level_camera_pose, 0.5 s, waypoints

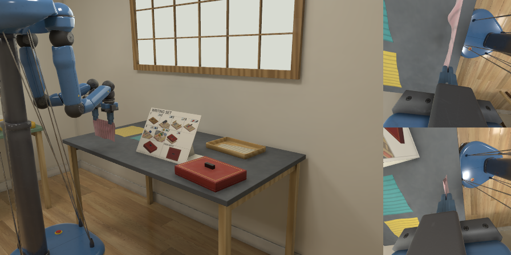R -514 458 1977, -1 100 0, -68 0 -73, 2. L -643 457 2096, 0 100 -1, -68 -1 -73, 2. Base. Camera 654, 0 25 97, 100 2 0
R371614744499600500432500427002 L339614774500600499432499427002 B500500500

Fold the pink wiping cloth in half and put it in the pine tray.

R372615744500600499432499427000 L339614774500600500432500427000 B497381505
